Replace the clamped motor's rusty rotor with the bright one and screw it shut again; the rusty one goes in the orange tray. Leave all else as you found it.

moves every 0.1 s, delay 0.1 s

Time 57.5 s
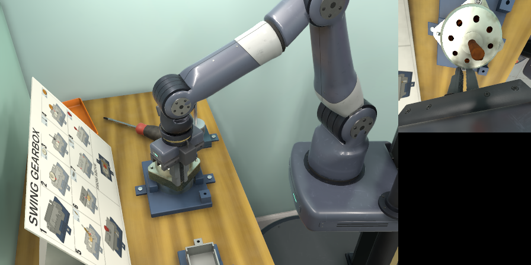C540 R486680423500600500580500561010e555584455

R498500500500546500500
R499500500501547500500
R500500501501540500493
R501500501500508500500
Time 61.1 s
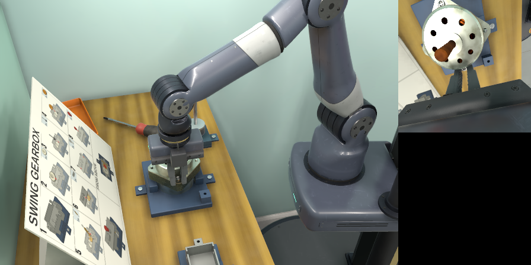C540 R485680423500600500599500513014e554585455

R501499501500508500500
R502500501500473500500
R503500501500456500500
R503500501500453499497
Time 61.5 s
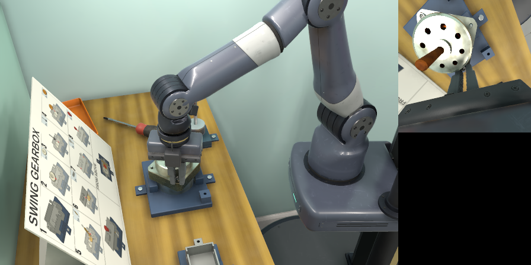C540 R485680423500600500600500498010e555584455

R503500501500453499497
R502500502500460500510
R501500501500493500504
R499499500500527500500
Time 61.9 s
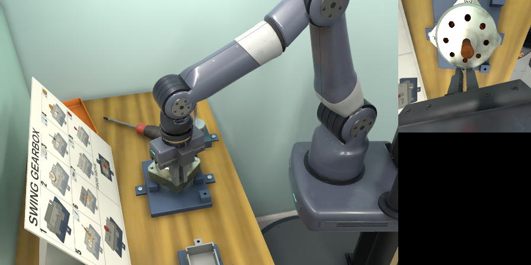C540 R486680423500600501579500561013e555584455

R498499499500543500500
R498499500500546500500
R499500501500547500500
R499500501500540501493
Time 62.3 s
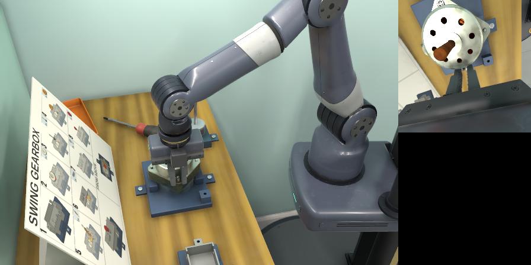C540 R485680423500600501599500512014e554585455

R500499501500509501500
R502499501499473500500
R503499501499456500500
R503499501500454500497
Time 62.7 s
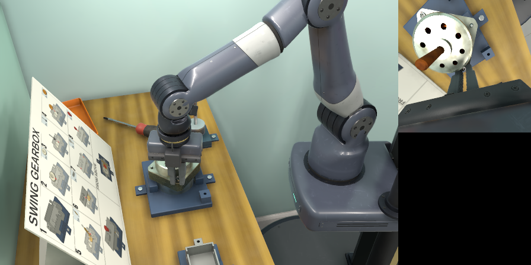C540 R485680423500600500600500500010e554585455

R503499502500454500497
R502499502500457499500
R502498502500472499500
R501496501500490500500
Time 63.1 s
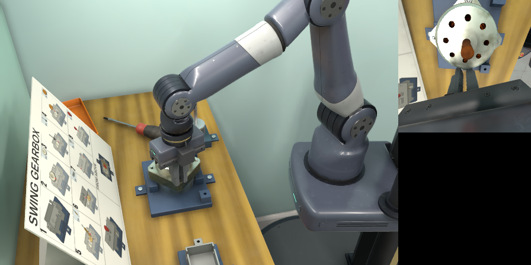C540 R486680423500600500578500562010e555584455

hold
hold
R501498501
R500499500500503500510
R499499500500519500504
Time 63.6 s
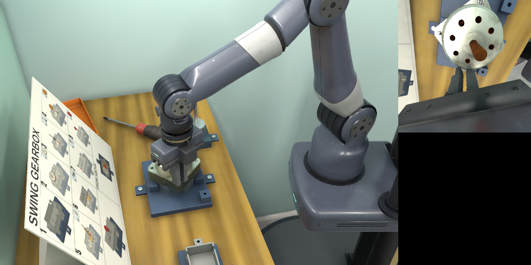C540 R486680423500600500573500569010e555584455

R499499500500537501500
R498499500500545501500
R498499500500547501500
R498499501500547500500
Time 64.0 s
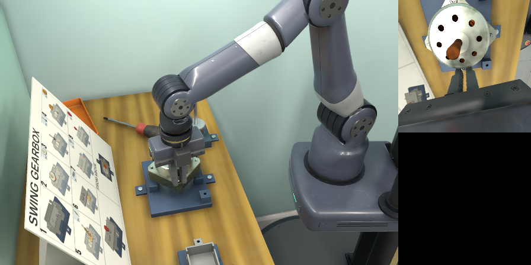C540 R486680423500600500595500531010e555584455

R500500501500540500493
R501500501500508500500
R502500500500473500500
R503500500500457500500
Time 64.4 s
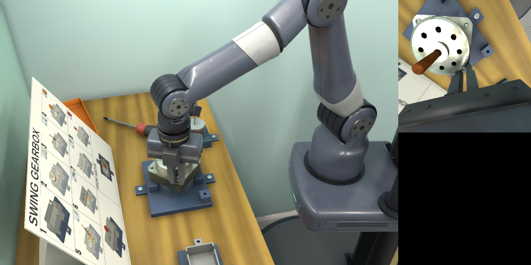C540 R485680423500600500599500484010e554585455

R503500501500454500497
R503500501500453500497
R502500501500460499504
R501500501500493499500
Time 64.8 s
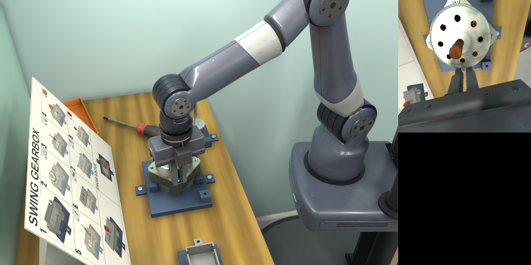C540 R486680423499600500587500550010e555584455

R499500500500527500500
R499499500500543501500
R499499500500547501500
R499500501500546500500
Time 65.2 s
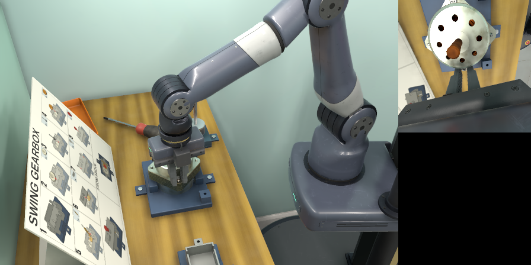C540 R486680423500600500596500530014e555584455

R498500501500540500493
R500499501500507500500
R502499501500472500500
R503499501499457500500
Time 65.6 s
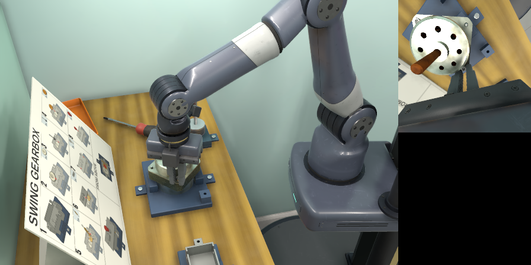C540 R485680423500600500599500485010e554585455

R503499501499454500497
R503499501500453500497
R502499502500460500504
R501499501500492500500
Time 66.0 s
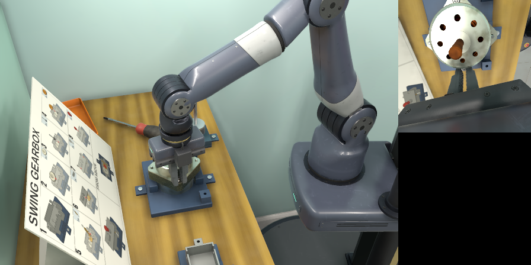C540 R486680423500600500587500549010e555584455

R499499500500527500500
R498499499500544500500
R498500500500546500500
R499500501500546500500
